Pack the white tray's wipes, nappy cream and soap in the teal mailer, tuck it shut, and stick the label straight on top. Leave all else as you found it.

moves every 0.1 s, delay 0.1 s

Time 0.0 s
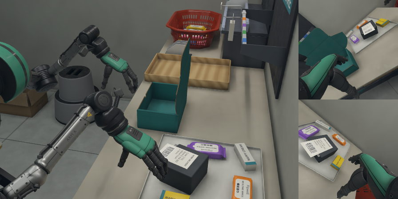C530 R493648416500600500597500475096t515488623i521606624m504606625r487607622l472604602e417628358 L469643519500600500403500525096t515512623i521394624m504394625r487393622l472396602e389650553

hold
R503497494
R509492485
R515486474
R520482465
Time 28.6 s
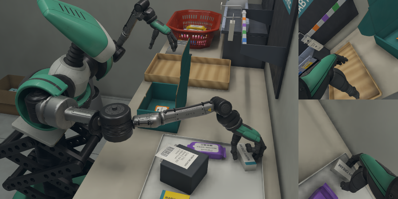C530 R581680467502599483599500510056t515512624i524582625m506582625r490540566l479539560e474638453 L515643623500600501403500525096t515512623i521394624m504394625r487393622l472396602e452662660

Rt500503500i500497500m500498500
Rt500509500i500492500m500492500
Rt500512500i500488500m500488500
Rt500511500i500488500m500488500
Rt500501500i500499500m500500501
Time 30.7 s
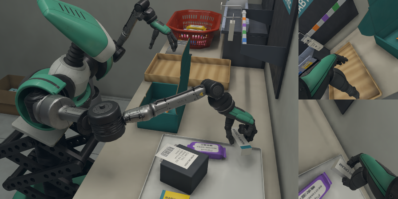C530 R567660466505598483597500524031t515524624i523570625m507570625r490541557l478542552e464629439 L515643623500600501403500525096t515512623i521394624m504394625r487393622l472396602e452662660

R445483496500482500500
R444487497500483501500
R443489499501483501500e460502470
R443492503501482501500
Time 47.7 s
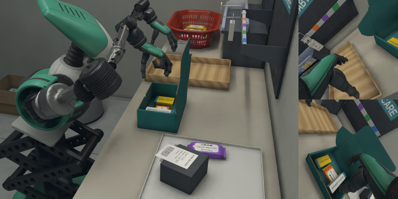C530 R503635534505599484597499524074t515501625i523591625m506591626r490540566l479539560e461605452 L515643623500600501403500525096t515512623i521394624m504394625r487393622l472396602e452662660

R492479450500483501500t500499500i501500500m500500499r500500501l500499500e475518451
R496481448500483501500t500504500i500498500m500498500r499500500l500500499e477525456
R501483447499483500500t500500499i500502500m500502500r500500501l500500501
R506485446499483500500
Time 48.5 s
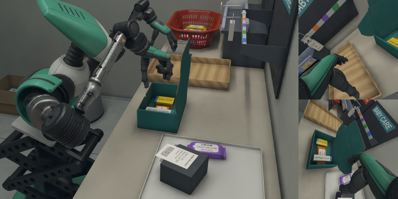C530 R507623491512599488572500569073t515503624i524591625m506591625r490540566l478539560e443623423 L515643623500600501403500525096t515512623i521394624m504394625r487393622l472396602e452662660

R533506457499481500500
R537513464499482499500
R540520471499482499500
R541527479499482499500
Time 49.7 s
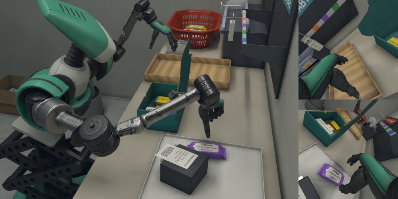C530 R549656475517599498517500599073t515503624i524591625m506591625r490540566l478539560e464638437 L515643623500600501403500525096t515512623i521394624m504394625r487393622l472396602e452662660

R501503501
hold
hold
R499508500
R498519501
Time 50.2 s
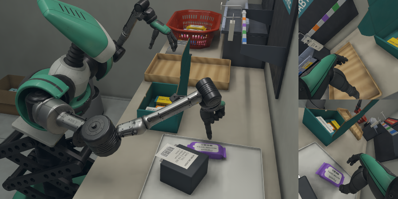C530 R549657475517598498517499599073t515503624i524591625m506591625r490540566l478539560e464640437 L515643623500600501403500525096t515512623i521394624m504394625r487393622l472396602e452662660

R497531501500499500500e493513493
R497538501e492516492
R498538501e493517494
R499535500e495516496
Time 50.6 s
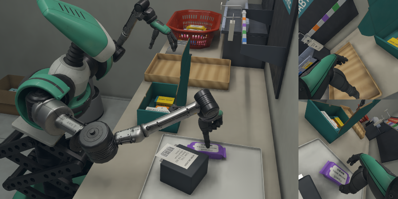C530 R548668476517598498516500599073t515503624i524591625m506591625r490540566l478539560e462644435 L515643623500600501403500525096t515512623i521394624m504394625r487393622l472396602e452662660

R500524500
R499516500
R499508500
R500502500
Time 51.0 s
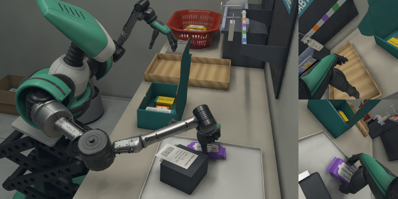C530 R548680476517599498516499599073t515503624i524591625m506591625r490540566l478539560e460650434 L515643623500600501403500525096t515512623i521394624m504394625r487393622l472396602e452662660

hold
Rt500505500i500498500m500497500
Rt500510500i500492500m500491500
Rt500514500i500488500m500488500
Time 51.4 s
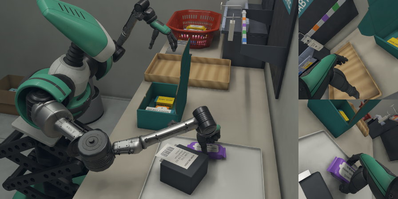C530 R548681476517599498516499599067t515507624i524589625m506588625r490540566l478539560e460650434 L515643623500600501403500525096t515512623i521394624m504394625r487393622l472396602e452662660

Rt500513500i500488500m500488500
Rt500511500i500488500m500488500
Rt500499500i500499500m500499500
Rt500510499i500495499m500495499r500500498l501500498
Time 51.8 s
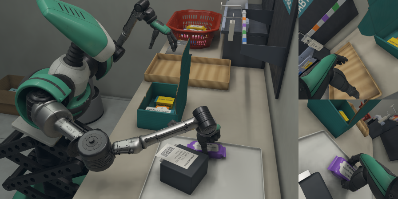C530 R548680476517599498516499599046t515516624i524577626m506577625r490540566l478539560e460650434 L515643623500600501403500525096t515512623i521394624m504394625r487393622l472396602e452662660

Rt501522495i499489498m499490497r500500497l501500497
Rt502531492i499485497m499485496
Rt502527492i499486497m499486496r500500497l501500497
Rt502522494i499487498m500487497r500500497
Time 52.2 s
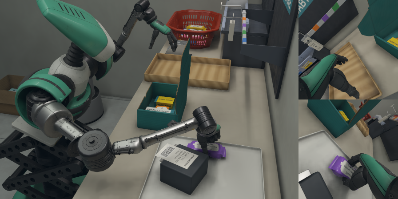C530 R548681476517599498516499599025t516531622i523570624m506570624r490540563l479539557e460650434 L515643623500600501403500525096t515512623i521394624m504394625r487393622l472396602e452662660

Ri499488498m500488497l500500498
Rt501515496r500500497l500500498
Rt500511498i500492499m500492499l500500498
Rt500507498i500495499m500494499r500500497l500501498
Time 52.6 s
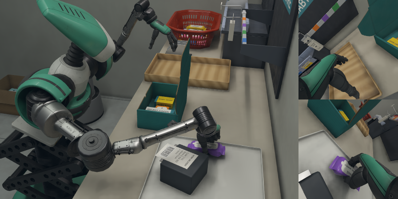C530 R548681476517599498516499599018t516533622i523566624m506567624r491540560l479539554e460650434 L515643623500600501403500525096t515512623i521394624m504394625r487393622l472396602e452662660

Rt500505499i500496500m500495500l500501498
Rt500504499i500497500m499495499r499501498l500501498
Rt500504500i500498500m499496500
Rt500503500i500498500m500497499r499502500l500501500
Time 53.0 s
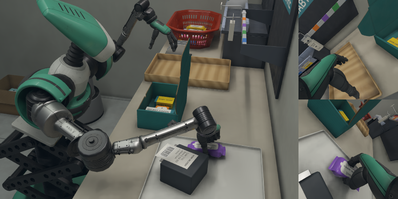C530 R548681476517599498516499599027t515526624i523567625m506568625r490541557l479540552e460650434 L515643623500600501403500525096t515512623i521394624m504394625r487393622l472396602e452662660

Ri500498500l500500501
Rt501505499i500498500m500497499r500501502l500500502
Ri500498500r500500503l501499503
Rt501505499m499497499r500499504l501499503
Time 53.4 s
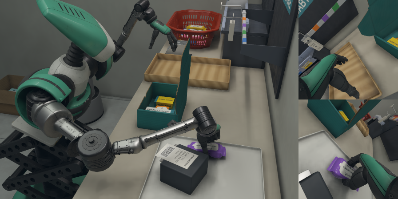C530 R548680476517599498516499599032t514522625i523568626m507569626r490542559l478540554e460650434 L515643623500600501403500525096t515512623i521394624m504394625r487393622l472396602e452662660

Rl501499503
Ri500499499r500499503
Rl500500502
hold
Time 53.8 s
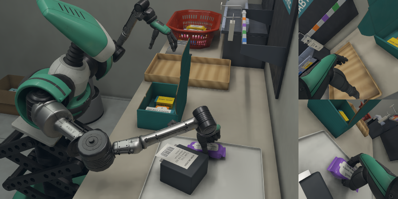C530 R548681476517599498516499599033t515521625i523569625m506569626r490540563l479539557e460650434 L515643623500600501403500525096t515512623i521394624m504394625r487393622l472396602e452662660

Rt501506499i500498500m500497499r500500501
hold
Rr500500501l500500501
hold
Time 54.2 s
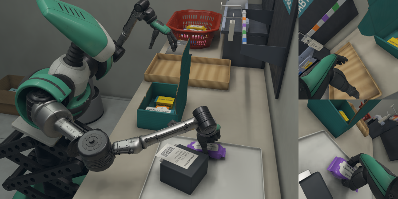C530 R548680476517599498516499599034t515520625i523569625m506569626r490540564l478540558e460650434 L515643623500600501403500525096t515512623i521394624m504394625r487393622l472396602e452662660

hold
hold
hold
hold
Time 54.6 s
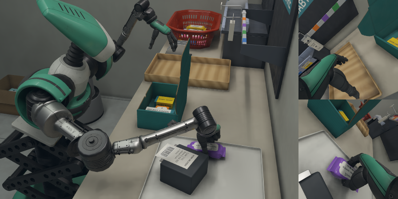C530 R548680476517599498516499599034t515520625i524569625m506569626r490540565l478539558e460650434 L515643623500600501403500525096t515512623i521394624m504394625r487393622l472396602e452662660

hold
hold
hold
hold
hold
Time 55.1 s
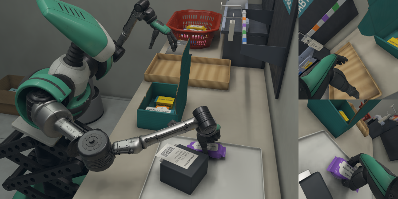C530 R548680476517599498516499599034t515520625i523569625m506569626r490540565l478539558e460650434 L515643623500600501403500525096t515512623i521394624m504394625r487393622l472396602e452662660

hold
hold
hold
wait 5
R500488500
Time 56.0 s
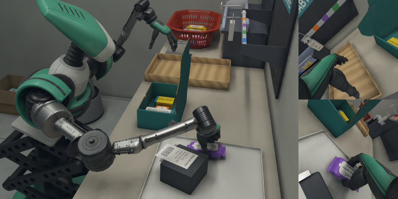C530 R548680476517599498516499599034t515520625i523569625m506569626r490540565l478539558e460650434 L515643623500600501403500525096t515512623i521394624m504394625r487393622l472396602e452662660

R499475499499502500500
R496459498500507500500
R491451495500512500500
R482449492500516500500e483479483
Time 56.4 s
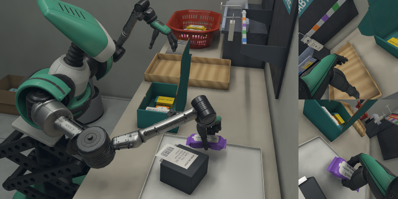C530 R547666474517599496525500597034t515520625i524569626m506569626r490540565l478539558e459644432 L515643623500600501403500525096t515512623i521394624m504394625r487393622l472396602e452662660

R473452489500518500500e475481478
R465457490500518500500e471484477
R460461493500518500500e468487478
R457466499500519500500e466487480
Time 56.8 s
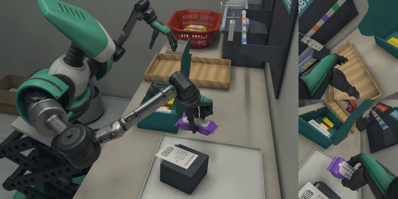C530 R533648470515598491549500587034t515520625i524569626m506569626r490540565l478539558e447637423 L515643623500600501403500525096t515512623i521394624m504394625r487393622l472396602e452662660

R455469504501519501500
R456473513501519501500
R458477520501519501500
R461480529500520501500
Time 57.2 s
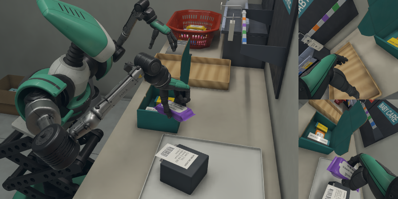C530 R514637475513598488572499570034t515520625i524569626m506569626r490540565l478539558e436632418 L515643623500600501403500525096t515512623i521394624m504394625r487393622l472396602e452662660

R465483536500520501500
R471487543501519501500
R476491548501519501500e520474515
R482495551501519501500e526470523
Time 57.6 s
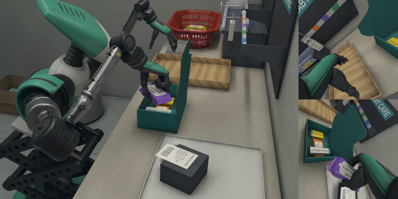C530 R501631491508598485589500547034t515520625i524569626m506569626r490540565l478539558e440624421 L515643623500600501403500525096t515512623i521394624m504394625r487393622l472396602e452662660

R487499554501519501500e532469531
R495507555501519501500e536472538
R502509555501519501500
R507514553501519501500
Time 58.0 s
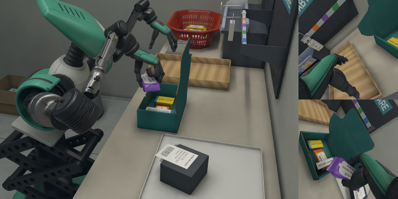C530 R499633514503599483598500520034t515520625i524569626m506569626r490540565l478539558e454612437 L515643623500600501403500525096t515512623i521394624m504394625r487393622l472396602e452662660

R511520551500519500500
R516526547500519500500
R520529544501518500500e520488553
R522530539501517500500e513488550
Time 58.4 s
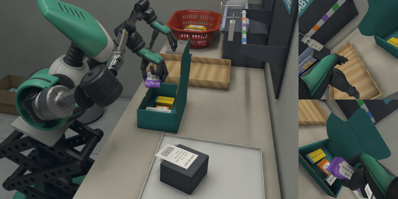C530 R505644534498598483600501493034t515520625i524569626m506569626r490540565l478539558e466606459 L515643623500600501403500525096t515512623i521394624m504394625r487393622l472396602e452662660

R522529534501515500500e512495546
R517522525501511500500
R511515516501507500500
R506507507
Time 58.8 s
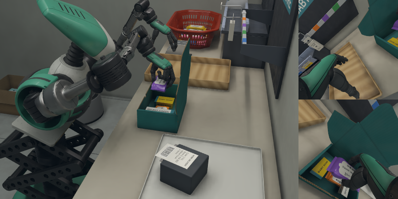C530 R512653544495598483597500476034t515520625i524569626m506569626r490540565l478539558e470605473 L515643623500600501403500525096t515512623i521394624m504394625r487393622l472396602e452661660

R502502502
hold
hold
hold
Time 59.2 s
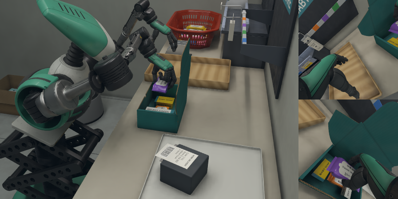C530 R513654546495599484597500475034t515520625i524569626m506569626r490540565l478539558e471606475 L515643623500600501403500525096t515512623i521394624m504394625r487393622l472396602e452662660

hold
hold
hold
hold
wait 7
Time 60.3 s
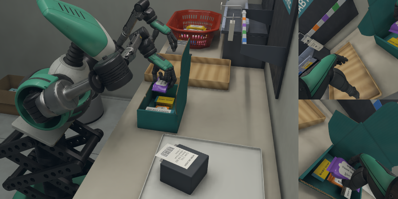C530 R513654546495599484597500475034t515520625i524569626m506569626r490540565l478539558e471606475 L515643623500600501403500525096t515512623i521394624m504394625r487393622l472396602e452662660

R502514499
R504529498
R503539499
R501538500e506512502
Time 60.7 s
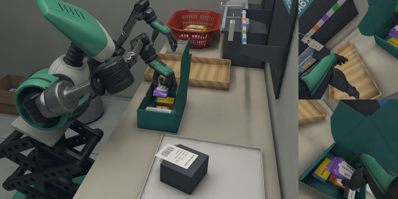C530 R514664545495599484597500475034t515520625i524569626m506569626r490540565l478539558e473611475 L515643623500600501403500525096t515512623i521394624m504394625r487393622l472396602e452662660

R499529500
R499518500i500498500m500497500
R499508500t500502500i500502500m500502500r500500501
Rt500493500i500510500m500510500l501500501
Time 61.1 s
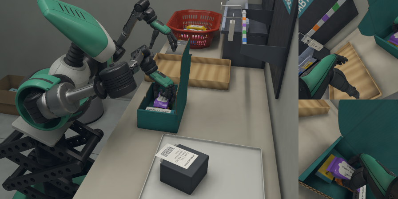C530 R514673545496599484597500475035t515520625i524570626m506570626r490540565l478539558e474613475 L515643623500600501403500525096t515512623i521394624m504394625r487393622l472396602e452662660

Rt500488500i500515500m500515499r500500501
Rt500489499i500513499m500513499r500500501
Rt500492499
R500500500t500497500i500502500m500502500
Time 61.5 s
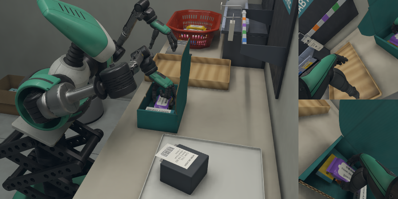C530 R514673545496599484597500475063t515508624i524586625m506586625r490540566l479539559e475613475 L515643623500600501403500525096t515512623i521394624m504394625r487393622l472396602e452662660

hold
hold
hold
hold
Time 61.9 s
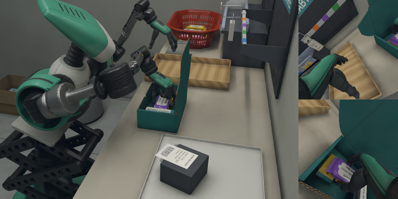C530 R514673545496599484597500475063t515507625i524586626m506586626r490540566l479539559e475613475 L515643623500600501403500525096t515512623i521394624m504394625r487393622l472396602e452662660

hold
R500489500
R500477500
R500466500
R500461499
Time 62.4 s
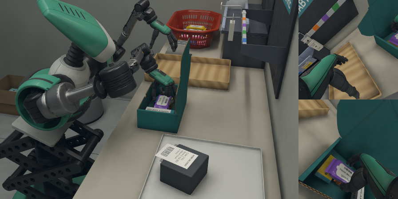C530 R514667545496599484597500475063t515507625i524586626m506586626r490540566l479539559e473611475 L515643623500600501403500525096t515512623i521394624m504394625r487393622l472396602e452662660

R500466499
R500477499e495490501
R500489500e496492502
Re498496501
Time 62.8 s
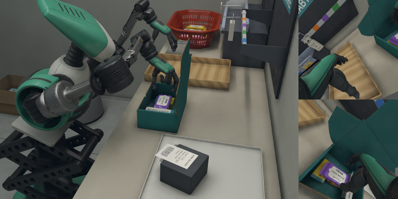C530 R514656545495599484597500475063t515507625i524586626m506586626r490540566l479539559e472607475 L515643623500600501403500525096t515512623i521394624m504394625r487393622l472396602e452662660

hold
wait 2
B499500500
B493502500
B481505500
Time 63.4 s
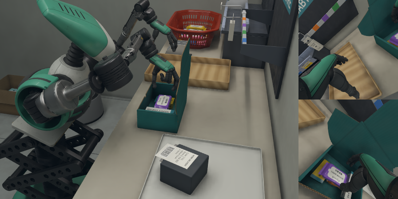C530 R514655545495599484597501475063t515507625i524586626m506586626r490540566l479539559e470606475 L515643623500600501403500525096t515512623i521394624m504394625r487393622l472396602e451662661

B467509500
R495497502499500499500 B455512500
R496497502 B447514501
B441515501
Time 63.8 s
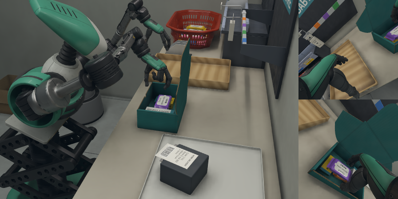C530 R500655553495599484597500475063t515507625i524586626m506586626r490540566l479539559e455606484 L501643630500600501403500525096t515512623i521394624m504394625r487393622l472396602e436662670

B439516500
B440516500
B445514500
B452512500
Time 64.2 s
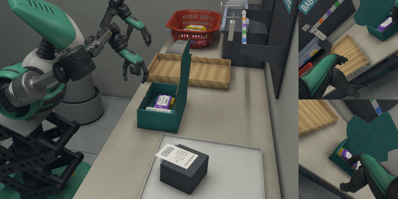C530 R477655566496598483597500475063t515507625i524586626m506586626r490540566l479539559e432606497 L478643643500600501403500525096t515512623i521394624m504394625r487393622l472396602e413662682

B463510500
B476506500
B489503500
hold
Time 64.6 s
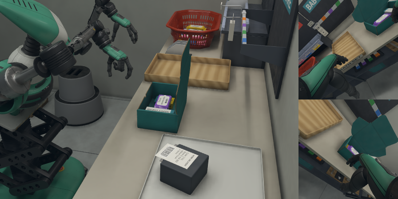C530 R464655573496598483597500475063t515507625i524586626m506586626r490540566l479539559e422606503 L464643650500600500403500525096t515512623i521394624m504394625r487393622l472396602e402662688

hold
hold
hold
hold
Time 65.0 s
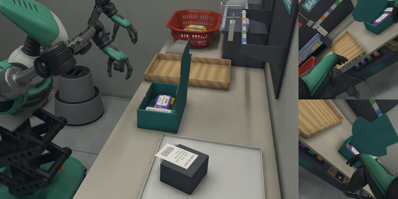C530 R465655572496599483597500475063t515507625i524586626m506586626r490540566l479539559e422606503 L465643650500600501403500525096t515512623i521394624m504394625r487393622l472396602e403662688

hold
hold
hold
hold
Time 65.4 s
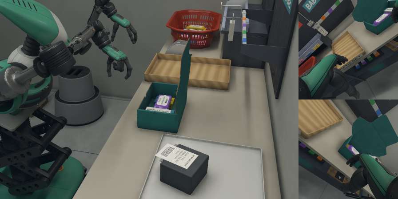C530 R465655572496599483597500475063t515507625i524586626m506586626r490540566l479539559e422606503 L465643650500600501403500525096t515512623i521394624m504394625r487393622l472396602e403662688

hold
Le504503498
Le508506496
Le510508495
Le511508494
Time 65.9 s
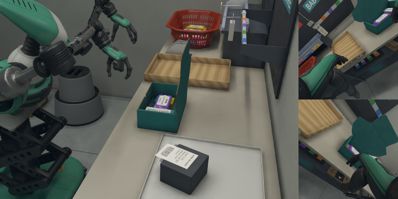C530 R465655572496599483597500475063t515507625i524586626m506586626r490540566l479539559e422606503 L465643650500600501403500525096t515512623i521394624m504394625r487393622l472396602e405664686

Ri500501500m500499500
R502498494502501498500t500501500 L504498496499500497500
R505497485505502496500t501509499i500497499m500495499r500500499l500500499 L509497491498500493500
R508494473510504493500t500502500i500498500m500498500r500499500l500499500 L515494485497500488500
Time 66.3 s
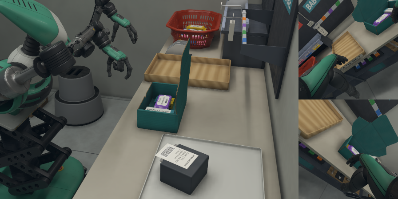C530 R465655572497599484597499475063t515507625i524586626m506585626r490540566l479539559e422606502 L466643650501600500403501525096t515512623i521394624m504394625r487393622l472396602e407665685

R511492464513505491500t500507500i500497500m500496500r500500499 L520493479496500484500
R513490457514506489500t500498500i500499500m500501500r500500501l500500501 L524492477496500481500
R514490455515506489500e478509447 L525492477495500480500
R515490454515506489500t500497500 L524493477495500481500
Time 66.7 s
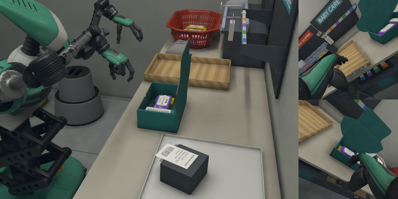C530 R471651556511599504594491466055t515513624i524583625m506582625r490540566l479539560e415610478 L476640640526596494407527524096t515512623i521394624m504394625r487393622l472396602e408670683

R515490453515507489500 L524493476495500481500
R515490452515507488500 L526492475495500480500
R516492452515506488500 L526493473495500480500
R517493452515506489500e466521463 L526492469495500480500
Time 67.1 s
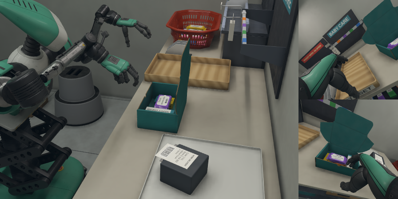C530 R478647537528593524588485455058t515510624i524583625m506583625r490540566l479539560e402618458 L488636630551585487418553521096t515512623i521394624m504394625r487393622l472396602e408674681

R518493452514507489500e467519469 L527491466495500480500
R518493452514507489500e467520474 L527490461495500481500e506501499
R519495453515506489500e469522478 L528491456495500482500e518485499
R519494454515506488500 L526488454496500484500e528479497
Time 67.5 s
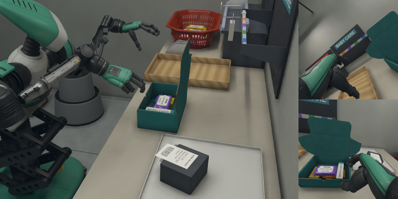C530 R487644518545580539581482444058t515510625i524583625m506583625r490540566l479539560e388627447 L500632614572567481436575517096t515512623i521394624m504394625r487393622l472396602e412671680

R519499456514506489500 L523492455497500488500e537492486
R520497458514506489500 L521489453497500490500
R521497458514506489500 L518488449498500492500
R522498459515506489500 L515488446499500494500
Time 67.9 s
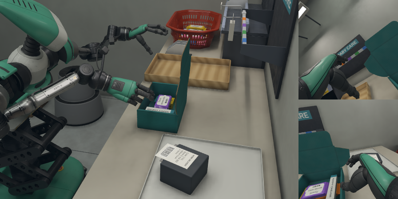C530 R494642502559564549574482435058t515510625i524583625m506583625r490540566l479539560e381633443 L509627597582554479448584513096t515512623i521394624m504394625r487393622l472396602e425670674

R523499460515506489500 L514487444499500496500
R525501464515507489500 L514487445499500497500
R527500467515507488500 L513487445499500497500e530498448
R529501472515506488500 L512488446499500496500e524494451
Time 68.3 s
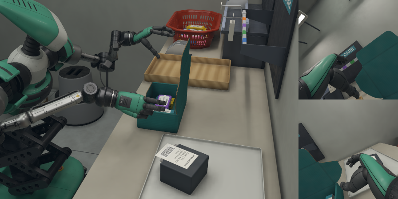C530 R507641484573539555564487424058t515510625i524583625m506583625r490540566l479539560e379640442 L516621571585548478454588512096t515512623i521394624m504394625r487393622l472396602e446674645

R531501477515506488500e518515506 L512487446499500496500
R535502485515507489500e526519510 L512487446499501497500
R539502493515507489500e534528516 L513488447499501497500
R537503499513506490500e534533520 L517492451499500497500
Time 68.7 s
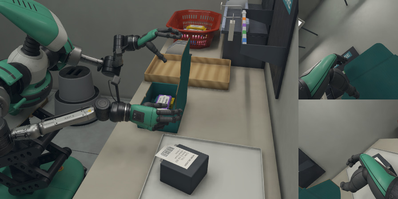C530 R521640475583514554555495417058t515510625i524583625m506583625r490540566l479539560e389648446 L521616548587544477458590511096t515512623i521394624m504394625r487393622l472396602e453670624

R528502502510504493500e527531520 L522497458499500497500
R517501502506503496500 L523502471
R507500502 L520506486e502492491
L515506496e502495500
